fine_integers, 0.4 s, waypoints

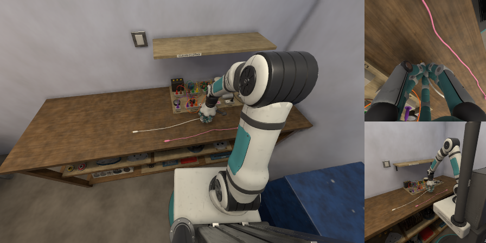R 512 8 45, 0 2 -100, -12 99 2, 12, tips 0 -12 144, 12 -2 149, 8 12 147, -8 12 147, -12 -2 149. Base. Camera 15 185 723, 58 -2 -81, -3 -100 0
51154,848,4470,-1878,31328,375,1162,0,-1191,14415,1219,-240,14869,837,1199,14676,-821,1242,14719,-1217,-223,14907,0,0,0

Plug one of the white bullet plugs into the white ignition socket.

51220,905,5681,-1878,31328,378,0,0,108,13494,-1720,622,12659,-604,-751,13126,627,-837,13070,1836,654,12693,-6,-1,-1
